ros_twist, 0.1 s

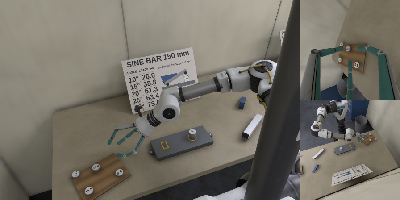R 525 199 113, 19 75 -63, -15 -62 -77, 56, tips 0 -34 200, 30 17 200, -30 17 200. Camera -129 224 853, 75 -22 -62, -32 -95 -6

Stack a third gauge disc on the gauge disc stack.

twist: {linear: {x: -0.005, y: 0.244, z: -0.027}, angular: {x: 0.10, y: 0.01, z: 0.32}}
gripper: {position: 0.056}
thumb: {thumb_x: 0.000, thumb_y: 0.000, thumb_z: 0.000}
index: {index_x: 0.000, index_y: 0.000, index_z: 0.000}
middle: {middle_x: 0.000, middle_y: 0.000, middle_z: 0.000}
